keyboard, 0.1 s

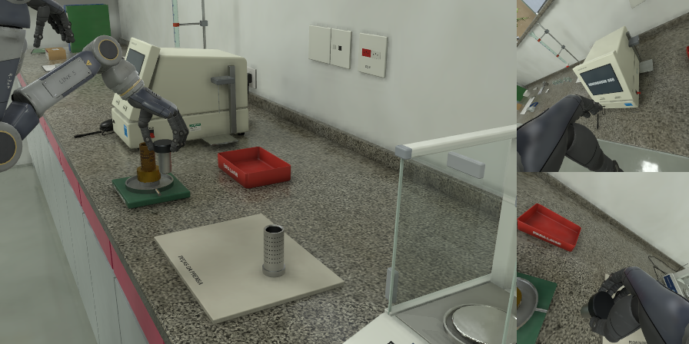R -221 374 1203, -1 100 0, 99 1 15, 40, tips 15 21 124, 21 76 125, 4 77 126, -12 70 122, -27 72 109. L -561 180 1547, 0 100 0, -48 0 -88, 96, tips 15 12 123, 21 -106 124, 4 -106 125, -13 -107 122, -28 -104 102. Base. Camera 550, 0 35 94, 100 1 0

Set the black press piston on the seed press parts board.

R> d9 f9 s19 e2 x15
